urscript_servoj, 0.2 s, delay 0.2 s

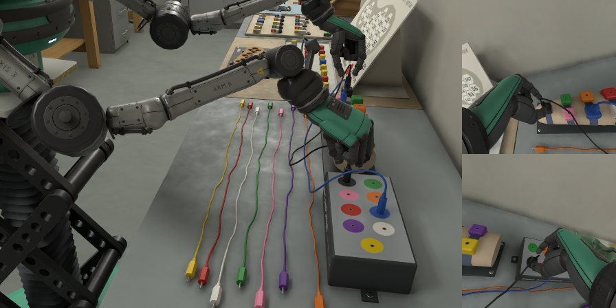R joints 49 12 -37 72 12 -68 54, 671 -96 107, 14 21 -97, 95 -31 7, 9, tips 15 30 125, 15 64 125, 6 44 74, -10 40 66, -22 39 60. L joints 50 12 -3 66 15 -70 21, 695 266 148, 11 -26 -96, -95 -30 -2, 10, tips 15 -29 124, 15 -64 125, 6 -44 72, -10 -39 64, -22 -40 58. Torso joints 310. Base. Camera 555 -814 508, -12 86 -49, 99 14 1
servoj([0.8628, 0.2175, -0.6397, 1.2509, 0.2078, -1.1788, 0.9404]) # right
rq_move(230) # right
set_thumb([0.015, 0.030, 0.125]) # right
set_index([0.015, 0.064, 0.125]) # right
set_middle([0.006, 0.044, 0.074]) # right
set_ring([-0.010, 0.040, 0.066]) # right
set_little([-0.022, 0.039, 0.060]) # right
servoj([0.8679, 0.2134, -0.0592, 1.1455, 0.2578, -1.2293, 0.3663]) # left
rq_move(229) # left
set_thumb([0.015, -0.029, 0.124]) # left
set_index([0.015, -0.064, 0.125]) # left
set_middle([0.006, -0.044, 0.072]) # left
set_ring([-0.010, -0.039, 0.064]) # left
set_little([-0.022, -0.040, 0.058]) # left
set_torso([0.310])
set_base([0.000, 0.000, 0.0000])

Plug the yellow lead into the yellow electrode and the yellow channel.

servoj([0.8942, 0.2947, -0.6526, 1.4284, 0.2282, -1.3979, 0.8513]) # right
rq_move(227) # right
set_thumb([0.015, 0.028, 0.125]) # right
set_index([0.015, 0.065, 0.125]) # right
set_little([-0.021, 0.039, 0.059]) # right
servoj([0.8548, 0.2715, -0.1039, 1.3496, 0.2252, -1.4294, 0.3289]) # left
rq_move(226) # left
set_thumb([0.015, -0.028, 0.124]) # left
set_index([0.015, -0.065, 0.125]) # left
set_middle([0.006, -0.044, 0.074]) # left
set_ring([-0.010, -0.040, 0.066]) # left
set_little([-0.021, -0.040, 0.059]) # left
set_base([0.000, 0.000, 0.0001])
